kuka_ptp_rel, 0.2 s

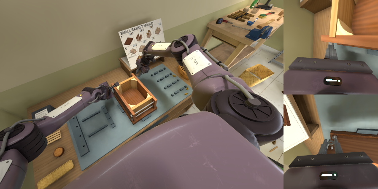R joints 82 37 -126 40 -33 37 22, 654 -382 135, 24 30 -92, -97 -1 -25, 22. L joints 67 0 -104 53 -21 -25 -147, 650 -125 131, 61 -34 -72, -77 0 -64, 0. Torso joints 879. Base. Head -35 56. Camera 117 -43 778, 46 -32 -83, -57 -82 0

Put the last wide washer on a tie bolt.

R: PTP_REL {A1 0.29, A2 0.44, A3 0.22, A4 1.07, A5 -0.18, A6 -0.68, A7 0.04}
R: GRIP(0.2)
L: GRIP(0.5)
